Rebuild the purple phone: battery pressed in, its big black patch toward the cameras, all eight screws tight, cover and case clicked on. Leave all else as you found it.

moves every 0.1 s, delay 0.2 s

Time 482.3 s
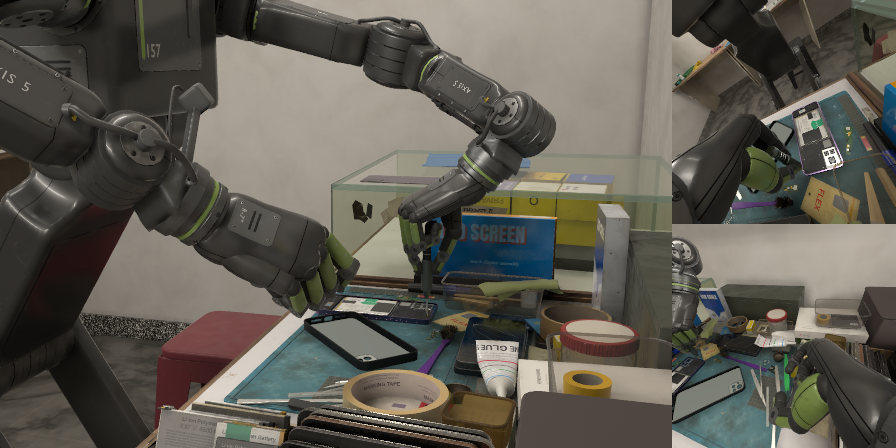C512 R492554424519577561595500470016t517525607i517569608m506544574r490540566l479539559e400478376 L529566490497600508598504482002t517466624i516444626m506455562r490456555l480462554e523497540

L499501502500523500500
L499501502500522500500
L499501502500522500500
L499501503500523499500
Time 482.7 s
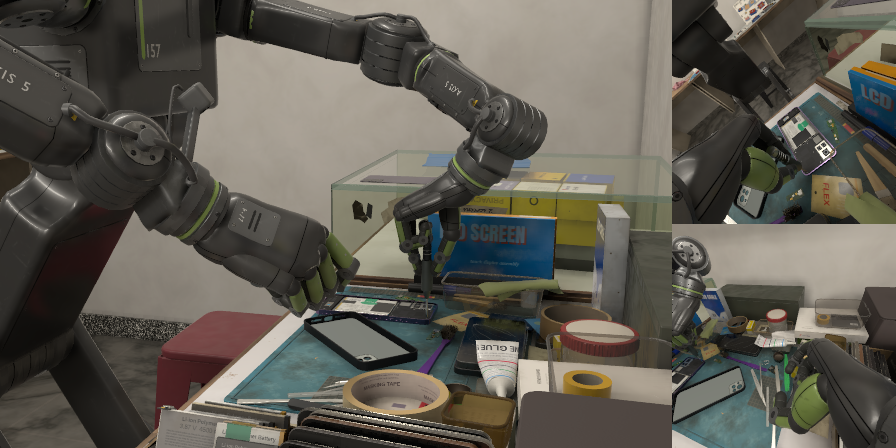C512 R492554424519577561595500470016t517525607i517569608m506544574r490540566l479539559e400478376 L529566490500600508587504451002t517466624i516444626m506455562r490456555l480462554e522496534

L498501502500523499500
L499501502501520500500
L499501502501516500500
L499501502500510500500
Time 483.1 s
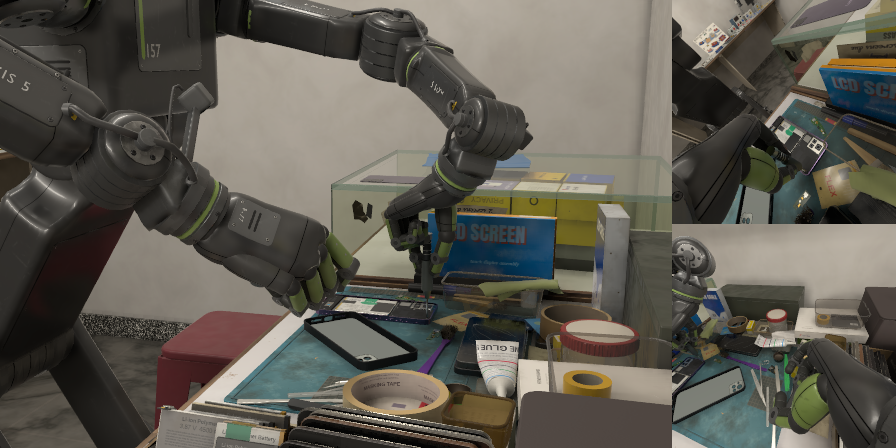C512 R492554424519577561595500470016t517525607i517569608m506544574r490540566l479539559e400478376 L529566490503600508570504429002t517466624i516444626m506455562r490456555l480462554e521495532

hold
hold
hold
hold
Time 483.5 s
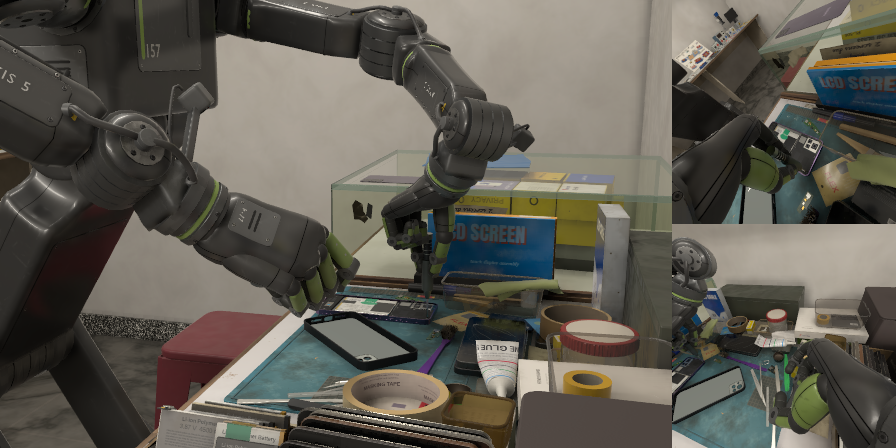C512 R492554424519577561595500470016t517525607i517569608m506544574r490540566l479539559e400478376 L529566490504600508561504421002t517466624i516444626m506455562r490456555l480462554e521494531

hold
hold
L499501501500506500500
L499501501500513500500
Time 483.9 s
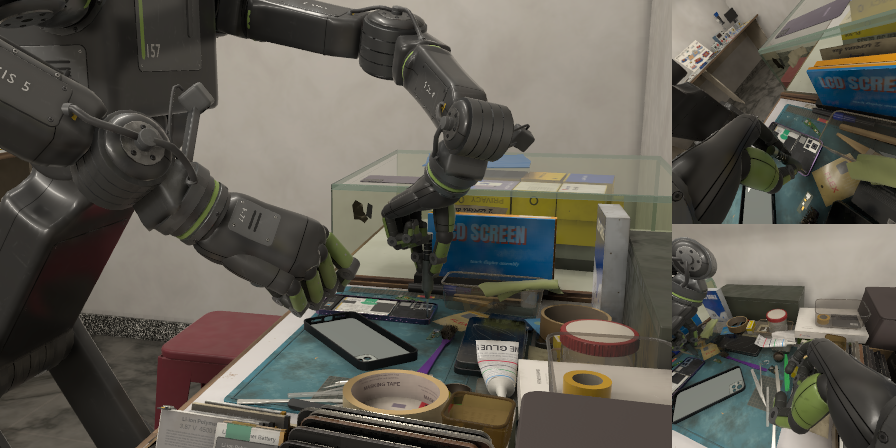C512 R492554424519577561595500470016t517525607i517569608m506544574r490540566l479539559e400478376 L529566490504600508561504421002t517466624i516444626m506455562r490456555l480462554e521494531

L498501502500518500500e499493496
L499501502500521500500
L500501502500522500500
L499501502500523500500
